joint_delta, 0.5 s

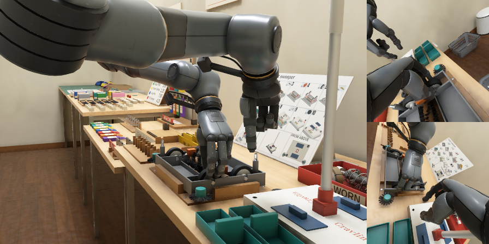R joints -1 58 -20 126 58 -57 -11, 465 -220 973, 0 0 -100, 66 76 0, 16, tips 17 24 123, 25 68 125, 6 44 75, -13 40 66. L joints 42 29 -71 98 66 -48 -25, 429 -93 886, -3 -2 -100, 4 100 -2, 19, tips 17 -29 123, 25 -66 124, 6 -64 125, -13 -42 58. Torso joints 795. Base. Camera 84 -846 1130, 34 92 -16, 94 -35 0

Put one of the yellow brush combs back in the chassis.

R500499499500498500501500t500500500i500500500m500500500r500500500 L508581540613490466589498t500498500i500501500m500502500r500501509 B500500500
